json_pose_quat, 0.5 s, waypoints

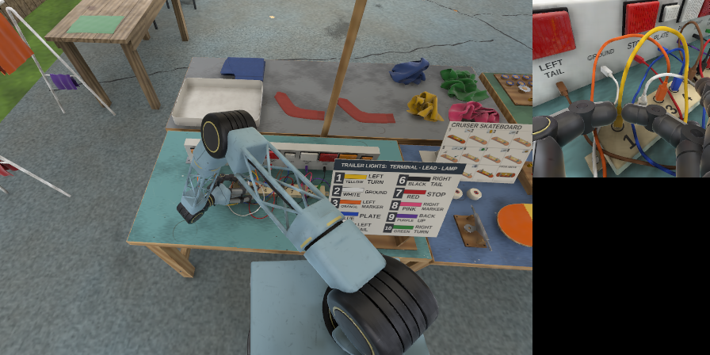R 651 310 915, 69 -64 -33, -68 -73 -1, 4, tips 0 -17 158, 30 94 176, 0 10 161, -30 95 176. Base. Head -2 57. Camera 10 201 1912, 55 -2 -83, -3 -100 0
{"arm": {"position": [0.651, 0.310, 0.915], "rotation": [0.207, 0.758, -0.304, 0.539], "gripper": 0.004, "thumb": [0.000, -0.017, 0.158], "index": [0.030, 0.094, 0.176], "middle": [0.000, 0.010, 0.161], "ring": [-0.030, 0.095, 0.176]}, "base": [0.000, 0.000, 0.000], "head": [-0.027, 0.988]}

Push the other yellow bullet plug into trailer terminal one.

{"arm": {"position": [0.651, 0.309, 0.909], "rotation": [0.207, 0.758, -0.304, 0.538], "gripper": 0.000, "thumb": [0.000, -0.006, 0.152], "middle": [0.000, -0.007, 0.150]}, "head": [-0.029, 0.987]}
